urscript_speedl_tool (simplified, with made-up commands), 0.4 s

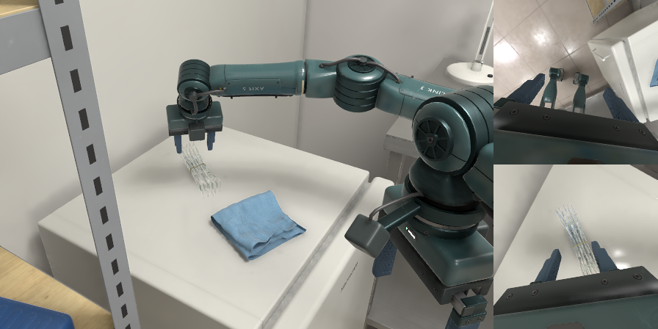R -115 528 890, -9 91 40, 98 1 21, 58. L 171 381 319, 0 100 0, -25 0 97, 110. Camera 614, 0 54 84, 100 0 0

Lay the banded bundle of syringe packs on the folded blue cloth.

right: speedl(in_tool([-0.005, 0.005, 0.012, 0.02, -0.05, -0.06]), a=5)
right: rq_move(121)
left: speedl(in_tool([0.000, 0.000, 0.000, 0.00, 0.00, 0.00]), a=5)
left: rq_move(0)
